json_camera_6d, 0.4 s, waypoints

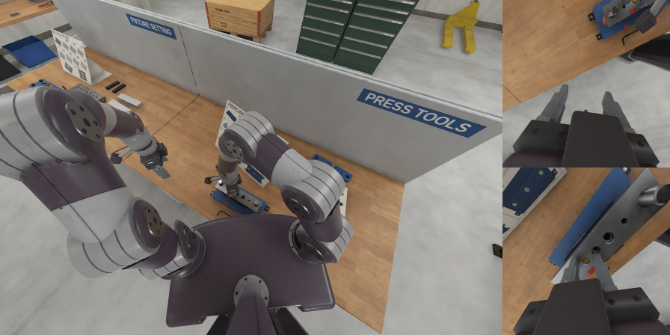R -89 108 801, 0 50 87, 32 82 -47, 31. L -332 -1 639, 0 50 87, 36 81 -46, 66. Base. Camera 866, 0 -50 -86
{"right": {"position": [-0.089, 0.108, 0.801], "rotation": [0.948, -0.275, 0.161, 0.319, 0.821, -0.473], "gripper": 0.031}, "left": {"position": [-0.332, -0.001, 0.639], "rotation": [0.931, -0.315, 0.184, 0.365, 0.808, -0.462], "gripper": 0.066}, "base": [0.000, 0.000, 0.000]}

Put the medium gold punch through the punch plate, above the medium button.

{"right": {"position": [0.062, 0.084, 0.775], "rotation": [0.989, -0.127, 0.075, 0.147, 0.856, -0.495], "gripper": 0.031}, "left": {"position": [-0.331, -0.001, 0.639], "rotation": [0.931, -0.315, 0.185, 0.365, 0.808, -0.462], "gripper": 0.066}, "base": [0.000, 0.000, 0.000]}
